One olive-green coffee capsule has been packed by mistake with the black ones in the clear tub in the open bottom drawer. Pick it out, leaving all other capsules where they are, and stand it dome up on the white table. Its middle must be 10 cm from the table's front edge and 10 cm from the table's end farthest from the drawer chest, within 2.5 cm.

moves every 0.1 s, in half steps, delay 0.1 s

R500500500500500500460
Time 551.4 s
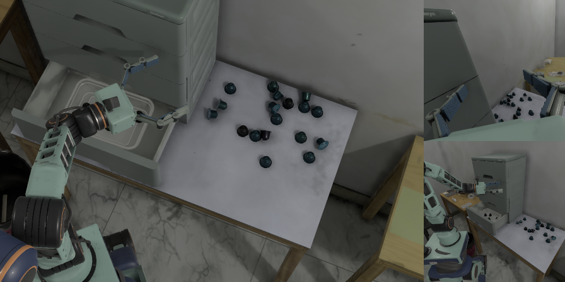C567 R487875444587508548549500413138e428815341

R490500496500500500460
R476498490499500501460
R458504485496500507460
R438514485493500515460
R427528490490502521460e514502495
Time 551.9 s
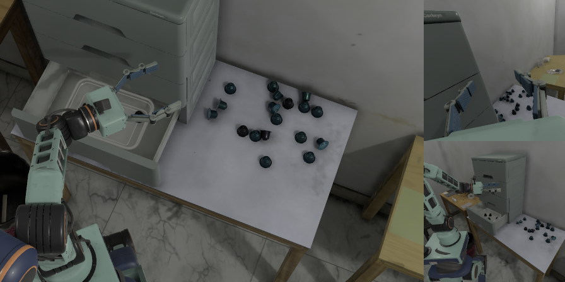C567 R480876442587512548549500413098e430816338

R424542499485506525465e502498520
R428554508484510529500
R432560513485514531500
R440560516487518529500
R446562519488520528500
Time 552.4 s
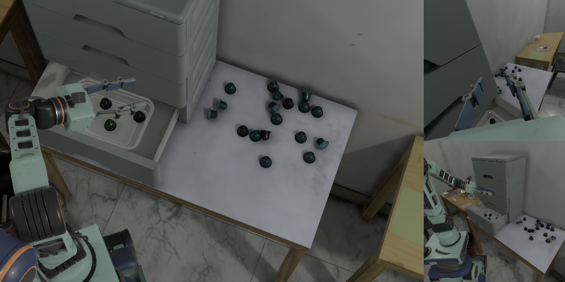C567 R460889443584539537541500409056e428815344

R444570523491522522500
R444576526494524517500
R443580530495524515500
R448582530497524514500
R451584530498526513500
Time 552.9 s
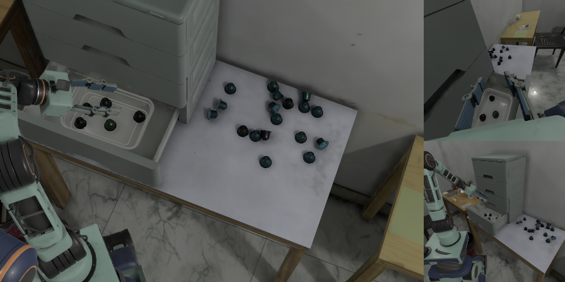C567 R445909449581556515518500402056e411817368

R453584534500526514500
R455586534501526513500
R460588533500526511500
R461590535500524508500
R467590535503522506500
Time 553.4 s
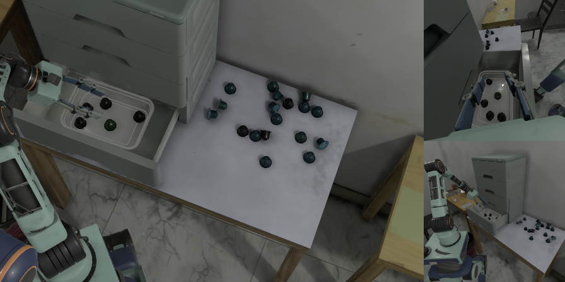C567 R432934459576564494492499400056e395830395

R473588529501516504500
R483580525501510501500
R493564518501506501500
R498544510
R503524503
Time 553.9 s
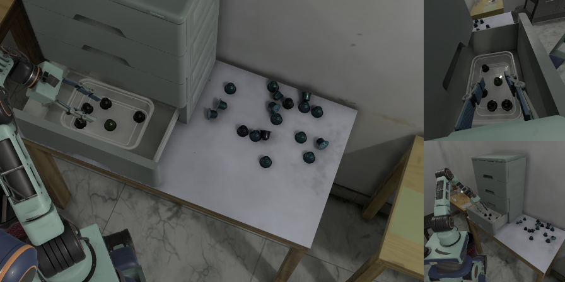C567 R427955465574565484480500402056e387847412

hold
hold
hold
hold
R504510499500500500487
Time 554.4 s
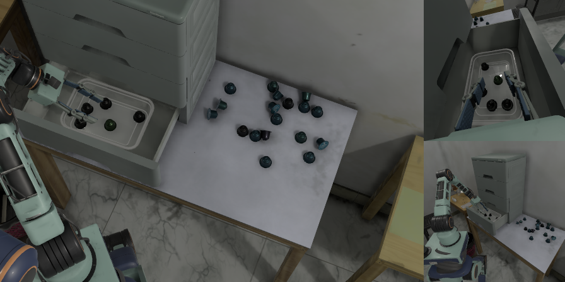C567 R428957466574566485480500402056e387849414

R509524495
R519542493
R524552493500502500500
R526554492
R523546495
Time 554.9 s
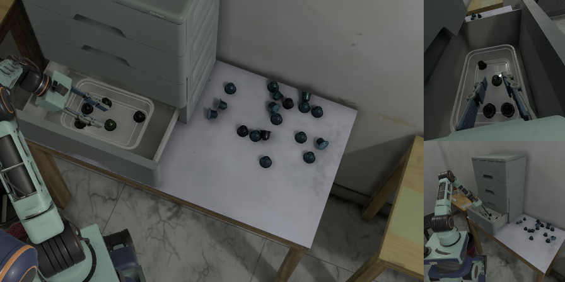C567 R432966464574566484479500402043e387853417

R518534496
R514524497
R507510499
hold
R500500500
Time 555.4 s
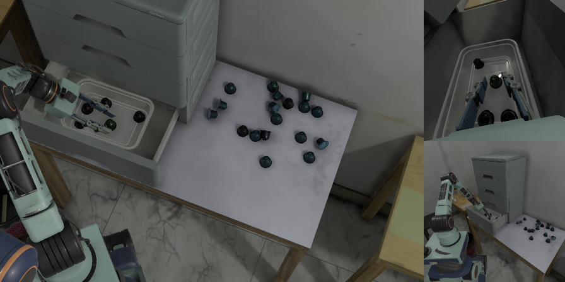C567 R436973463574566484479500402043e387857420

R500500500500500500482
hold
hold
hold
hold
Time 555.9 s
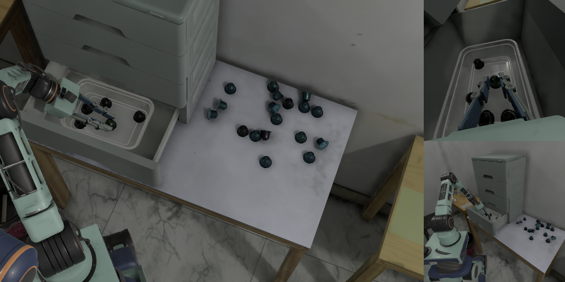C567 R436973463574566484479500402027e387857420

hold
R500480500500500500497
R504458499
R513434493
R523420489
R539412482
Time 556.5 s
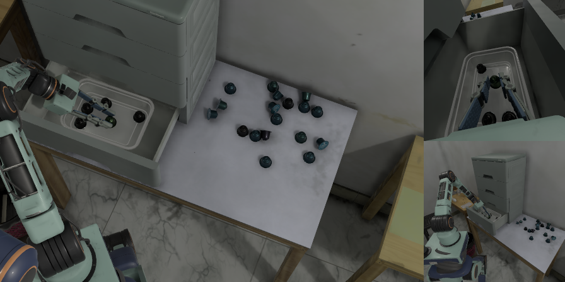C567 R437965463574566485479500402027e389851416

R556414474
R571426467499502499500
R583440465499504499500
R591454462499504499500
R593464458500504500500
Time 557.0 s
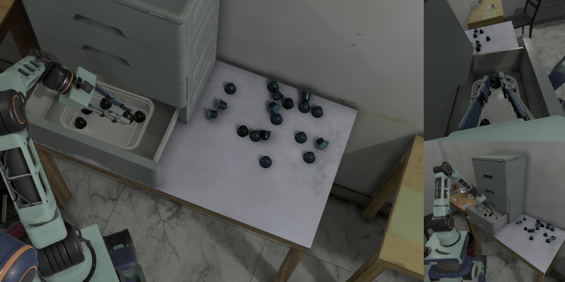C567 R454943455573566484478500402027e399835404

R596474458500506500500
R600482457
R597490457499504499500
R598494455500506497500
R600500457
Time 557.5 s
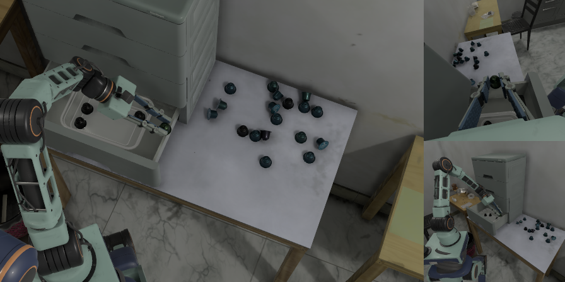C567 R478937445573566481475500403027e410828397

R600506457500504500500
R600512457500506500500
R598516458
R597518457500504500500
R597522457500506500500
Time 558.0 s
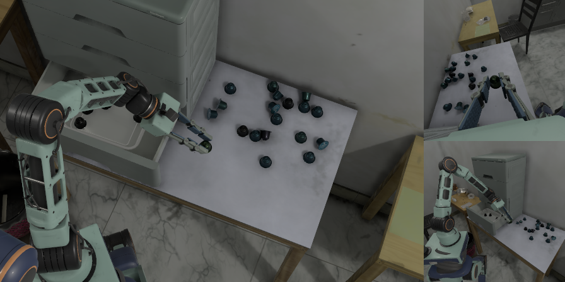C567 R508939431572566477470500405027e420829400

R598528458
R597532459501504499500
R594534459501504499500
R593540461499504499500
R590544464
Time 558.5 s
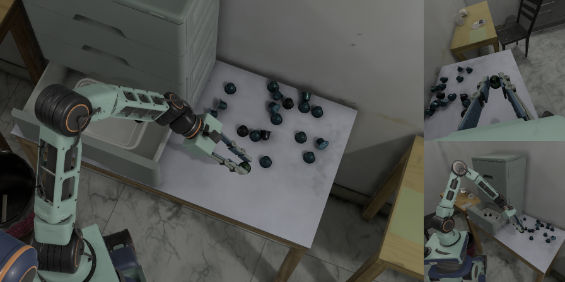C567 R535947419570566473465500406027e433836408

R590552464501502499500
R584560463
R576566469
R563570476
R546568484
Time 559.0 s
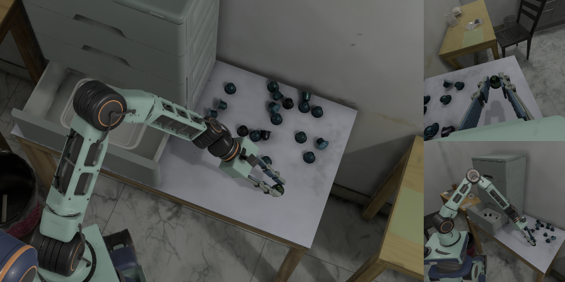C567 R558962408570566471463499407027e449852418

R526556492
R510542499
R503522503
R500508503500500500500
hold
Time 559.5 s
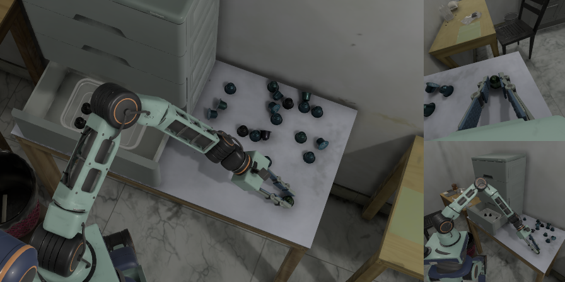C567 R565975405570565472463500407027e455865425

hold
R500510500
R500518500
R500514500
R500506500500500500516
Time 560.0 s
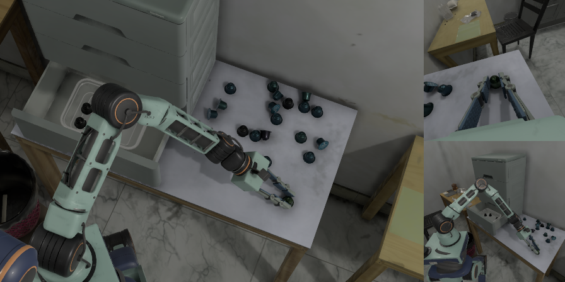C567 R565977406570566472463500407027e455867425

hold
hold
hold
R499498501500500500507
R490484504
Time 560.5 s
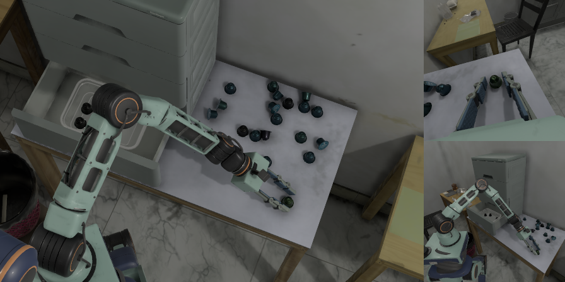C567 R565978406570565472463500407043e455868426

R480466508500500500512
R467442512
R460426516
R457420516
R459426515
